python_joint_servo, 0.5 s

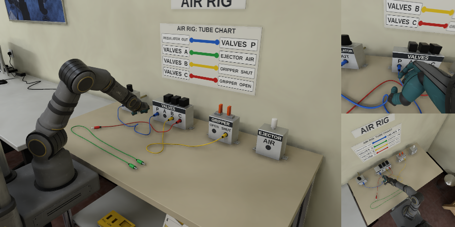R joints 63 29 64 119 -5 1 25, 547 48 87, 21 59 -78, 94 -33 0, 15, tips 14 20 91, 14 59 92, 5 37 63. Torso joints 508. Base. Camera -292 -836 602, 71 58 -40, 62 -78 -3
arm.servo_j([1.103, 0.498, 1.123, 2.077, -0.089, 0.023, 0.439])
arm.gripper.move(0.015)
arm.move_thumb(0.014, 0.020, 0.091)
arm.move_index(0.014, 0.059, 0.092)
arm.move_middle(0.005, 0.037, 0.063)
torso.move(0.508)
base.move(0.000, 0.000, 0.000)

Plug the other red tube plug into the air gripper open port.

arm.servo_j([1.159, 0.999, 1.403, 1.888, -0.306, 0.496, 0.028])
arm.move_index(0.014, 0.058, 0.092)
